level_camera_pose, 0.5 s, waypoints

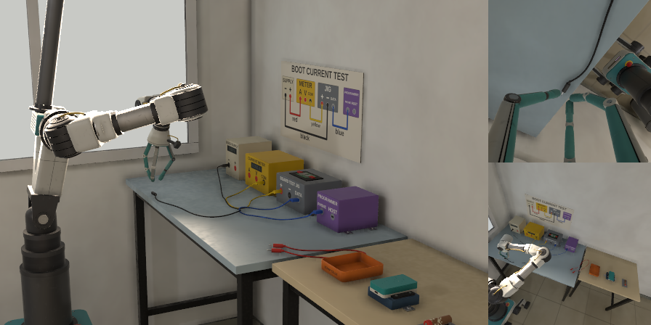R -335 623 2475, -19 96 22, -88 -6 -48, 14, tips 0 -27 200, 6 3 200, -6 3 199. Base. Camera 695, 0 22 97, 100 0 0
R416656869481596522412494452014t500500500i500500500m500500500 B500500500

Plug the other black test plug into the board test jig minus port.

R417656869481596522412493452014i499500500 B493500500
